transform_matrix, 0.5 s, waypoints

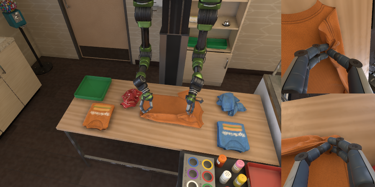R 557 -129 47, 65 0 -76, -2 -100 -3, 0, tips 0 -3 140, 12 7 144, -12 8 145. L 524 191 62, 42 0 -91, 84 -37 39, 0, tips 0 6 141, 12 -7 144, -12 -7 144. Base. Camera 1407 96 1190, -66 -19 -73, -22 97 -6
right matrix: 0.761 -0.022 0.649 0.557 -0.033 -0.999 0.005 -0.129 0.648 -0.025 -0.761 0.047; gripper: 0.000; thumb: 0.000 -0.003 0.140; index: 0.012 0.007 0.144; middle: -0.012 0.008 0.145
left matrix: 0.339 0.843 0.417 0.524 0.928 -0.374 0.000 0.191 0.156 0.387 -0.909 0.062; gripper: 0.000; thumb: 0.000 0.006 0.141; index: 0.012 -0.007 0.144; middle: -0.012 -0.007 0.144
base: 0.000 0.000 0.000

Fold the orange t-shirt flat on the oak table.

right matrix: 0.705 -0.020 0.709 0.543 -0.032 -0.999 0.004 -0.130 0.709 -0.025 -0.705 0.034; thumb: 0.000 0.015 0.130; index: 0.012 -0.011 0.135; middle: -0.012 -0.012 0.135
left matrix: 0.324 0.824 0.465 0.501 0.930 -0.368 0.004 0.192 0.175 0.431 -0.885 0.038; thumb: 0.000 -0.016 0.128; index: 0.012 0.011 0.135; middle: -0.012 0.011 0.135
